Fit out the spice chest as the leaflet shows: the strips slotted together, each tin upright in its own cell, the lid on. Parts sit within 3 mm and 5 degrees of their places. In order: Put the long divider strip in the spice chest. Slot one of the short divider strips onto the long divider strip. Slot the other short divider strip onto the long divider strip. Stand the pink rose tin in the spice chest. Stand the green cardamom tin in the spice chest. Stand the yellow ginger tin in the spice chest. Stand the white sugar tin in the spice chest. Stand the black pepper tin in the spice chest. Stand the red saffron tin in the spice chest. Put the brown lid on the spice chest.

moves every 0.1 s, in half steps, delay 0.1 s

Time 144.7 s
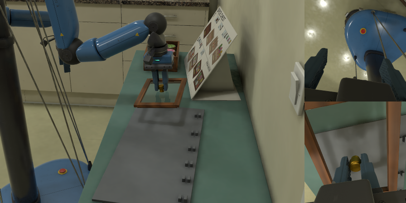C527 R508649563511599498598489481021e429619577 L396681687500600500539500408094e325601656

R504492611507498497500
R504492611505496499500
R505492612505496499500
R505492612505496499500
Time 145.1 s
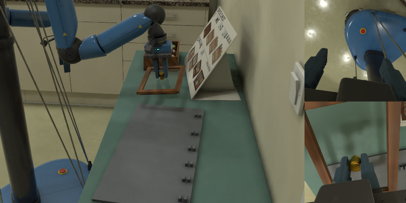C527 R509647588513599501598488482021e428620580 L396681687500600500539500408094e325601656

R505492612505498499500
R506492611507498500500
R505492610506496501500
R504490611503496502500
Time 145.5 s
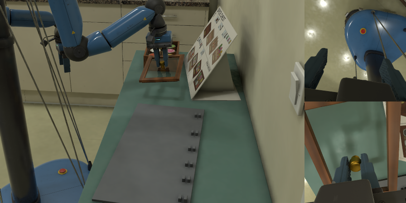C527 R511646612513599505598488484021e432619584 L396681687500600500539500408094e325601656

R504490611502498504500
R504490611502498504500
R504492611501496505500
R504492611500496507500
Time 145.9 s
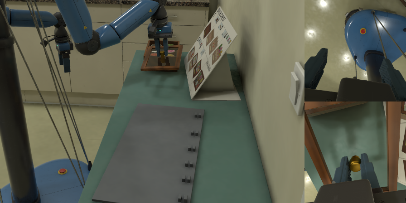C527 R511644636510599506598491485021e441616592 L396681687500600500539500408094e325601656

R505490610498498508500
R503490609495498509500
R502490610494498510500
R503490609495498509500
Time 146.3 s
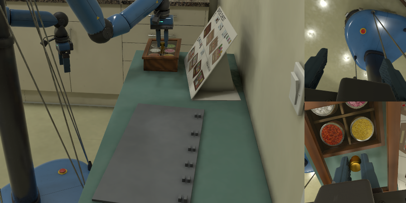C527 R512643660503600503599497488021e451610606 L396681687500600500539500408094e325601656

R502492602497496505500
R503496593
R503504565
R502512536
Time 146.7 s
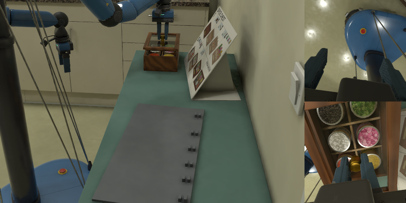C527 R513642681500600500599500490021e459598622 L396682687500600500539500408094e325601656

R502508513
R501500503
hold
hold
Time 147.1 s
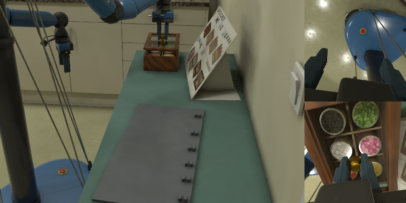C527 R513644684500600501599500489021e460596625 L396681687500600500539500408094e325601656

R500504500501500498500
R500510500501498494500
R500512500502498492500
R500510500503500495500
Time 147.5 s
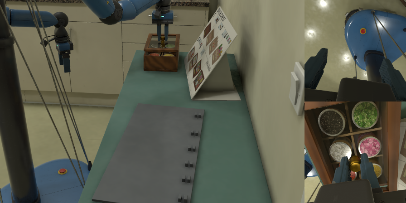C527 R513646684503600501599497490021e459597624 L396682687500600500539500408094e325601656

R500512500
R500512500501500498500
R498508496
R494504494500500500500
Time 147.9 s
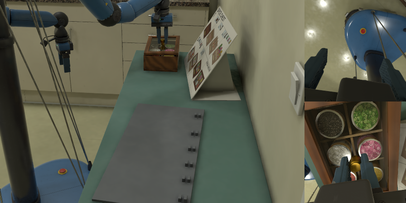C527 R513649684505600503599496490021e457599623 L396681687500600500539500408094e325601656

R496504495498500503500
R498506499497500505500
R500508500497500505500
R500508500497500505500
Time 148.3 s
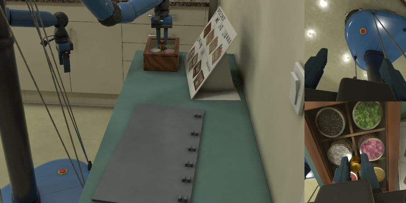C527 R512650684502600501599498490021e458598623 L396681687500600500539500408094e325601656

hold
R500500500
hold
hold
R500502500500500500513
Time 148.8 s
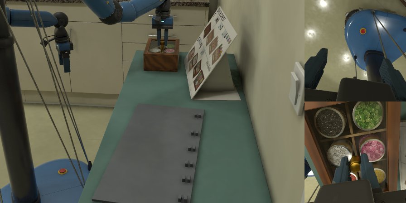C527 R513651684500600500600500490021e459597624 L396681687500600500539500408094e325601656

hold
hold
hold
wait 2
R498486499
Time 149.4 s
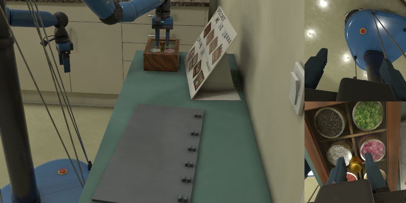C527 R513652684500600500600500490034e459597624 L396682687500600500539500408094e325601656

R498466499499500502500
R492452490
R478442475
R469448465504500498540
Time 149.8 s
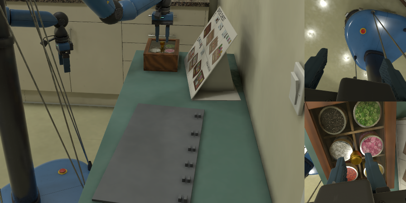C527 R512645683500600500600500490034e459597624 L396681687500600500539500408094e325601656

R471460467511500490540
R474470469515500486540
R473474470515500486540
R469468465518500485540
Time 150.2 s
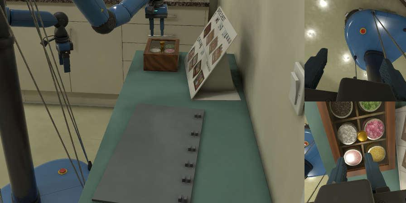C527 R506636676506600507599494490039e452605616 L396681687500600500539500408094e325601656

R459458452523500481540
R451452445524500479500
R451452445520500482500
R459462455511500490500
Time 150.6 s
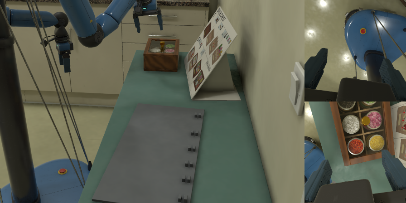C527 R497627666520595523598482488093e440614603 L396682687500600500539500408094e325601656

R473478470500500500500
R488492486
hold
hold
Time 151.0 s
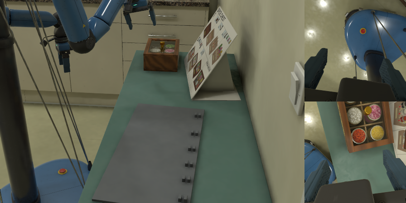C527 R490621659524593527597479487093e435617597 L396681686500600500539500408094e325601656

hold
hold
hold
R500500500
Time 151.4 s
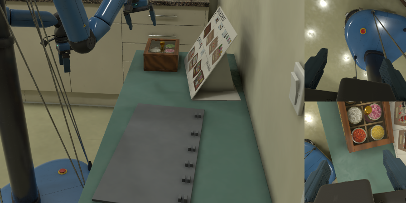C527 R491621659523594526597479487093e435617598 L396681687500600500539500408094e325601656

hold
hold
hold
hold
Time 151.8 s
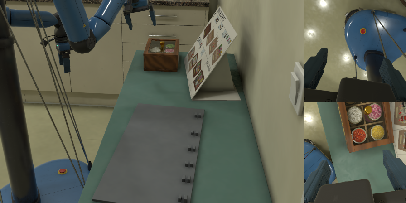C527 R491621659523594526597479487093e435617598 L396681687500600500539500408094e325601656

hold
hold
hold
hold
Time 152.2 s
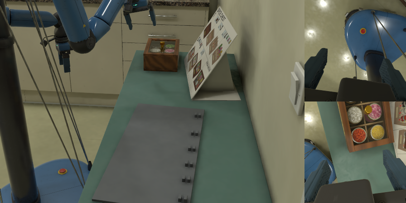C527 R491621659523594526597479487093e435617597 L396681687500600500539500408094e325601656

hold
hold
hold
hold
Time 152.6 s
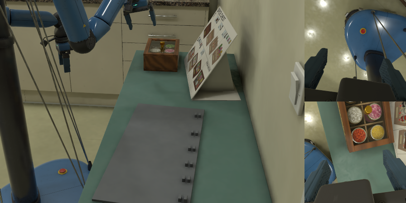C527 R491621659523594526597479487093e435617597 L396681687500600500539500408094e325601656

done
